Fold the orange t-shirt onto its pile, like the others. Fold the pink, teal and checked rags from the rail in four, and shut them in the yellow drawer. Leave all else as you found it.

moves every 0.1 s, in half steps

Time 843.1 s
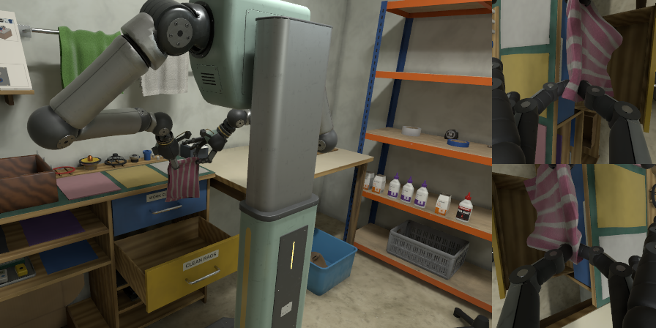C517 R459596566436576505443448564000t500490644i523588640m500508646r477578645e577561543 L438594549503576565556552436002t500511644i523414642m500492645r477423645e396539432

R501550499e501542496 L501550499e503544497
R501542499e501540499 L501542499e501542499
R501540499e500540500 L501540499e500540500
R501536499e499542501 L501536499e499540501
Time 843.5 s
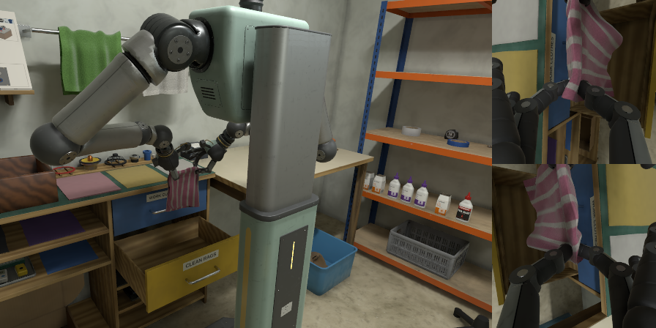C517 R458606566435576505444448564000t500490644i523588640m500508646r477578645e578570543 L438604549503576565556552436002t500511644i523414642m500492645r477423645e397549432

R501536499e497542503 L501536499e499540501
R503536500e499540501 L501536499e499540501
R503540500e500540500 L501540499e500540500
R501540499e500540500 L501540499e500542500
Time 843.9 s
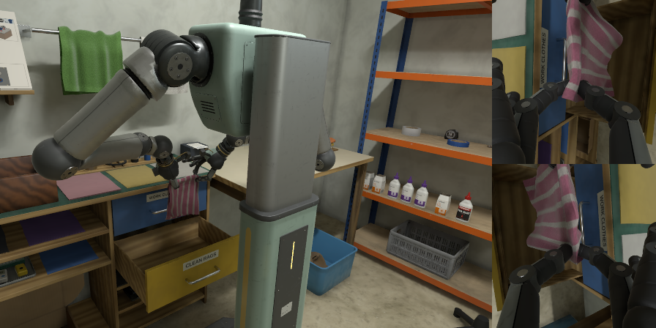C517 R459614566435576505444448564000t500490644i523588640m500508646r477578645e578579543 L438613549503576565556553436002t500511644i523414642m500492645r477423645e397558432

R501538499e499542501 L501538499e499540501
R501540499e499542501 L503540500e499542501
R501536499e497542503 L503536500e499540501
R501528499e495542509 L501526499e496538504
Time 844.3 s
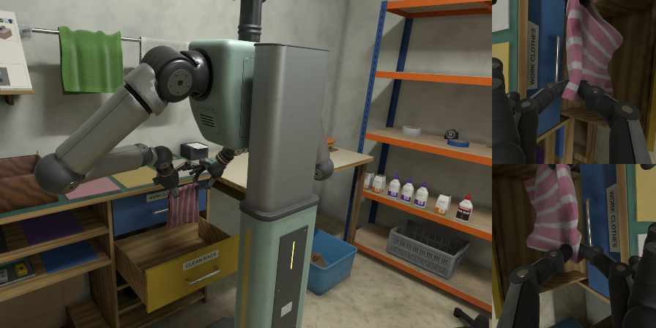C517 R458622566436576505444448564000t500490644i523588640m500508646r477578645e578588543 L438621549503576565556552436002t500511644i523414642m500492645r477423645e397567432

R503512500e495526509 L501512499e495522503
Le499506501
hold
hold
